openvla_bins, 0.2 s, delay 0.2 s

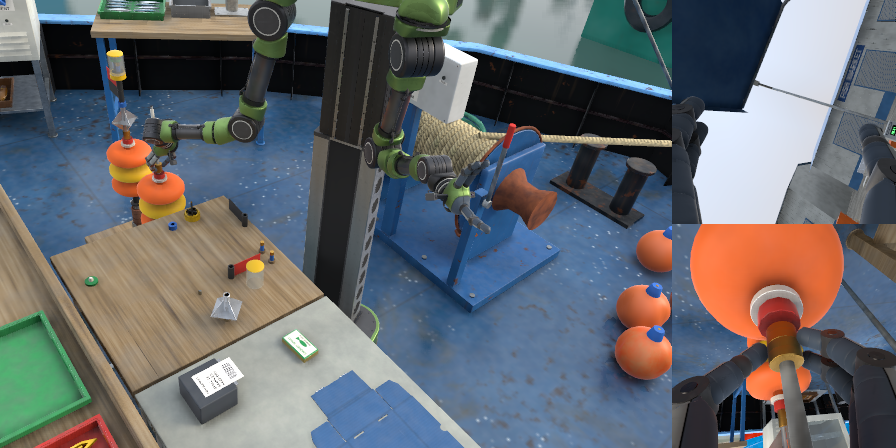R -676 -223 2206, -45 52 73, -71 29 -65, 24, tips 0 -22 145, 12 19 146, -12 20 146. L 335 -62 1323, 30 5 -95, 10 99 9, 126, tips 0 75 145, 12 -74 147, -12 -74 147. Base. Camera 2178, 10 -77 -63

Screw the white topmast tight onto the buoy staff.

128 128 129 135 79 88 7 128 141 123 128 118 125 128 117 125 128 128 128 128 128 128 255 128 128 128 128 128 128 128 128 128 128 128 128
